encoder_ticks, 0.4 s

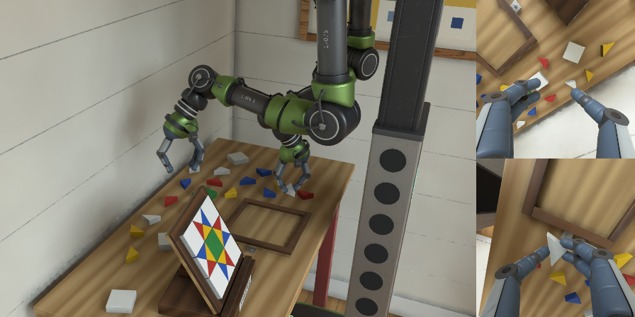R joints -59 -14 92 20 -110 32, 165 -13 76, 3 3 -100, 88 48 4, 15, tips 0 -17 145, 12 15 147, -12 16 146. L joints -11 -16 114 -33 -77 -122, 406 220 203, 0 0 -100, 69 72 0, 46, tips 0 32 145, 12 -31 146, -12 -31 146. Torso joints 841. Base. Camera -176 1320 846, 32 -84 -45, -93 -37 3
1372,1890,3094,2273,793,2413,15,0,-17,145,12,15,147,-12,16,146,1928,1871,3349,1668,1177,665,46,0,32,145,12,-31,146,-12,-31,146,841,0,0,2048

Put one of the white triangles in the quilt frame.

1266,1986,2995,2439,927,2716,1,0,-12,143,12,11,144,-12,10,145,1928,1871,3350,1668,1178,665,46,0,32,145,12,-30,146,-12,-30,146,841,0,0,2048
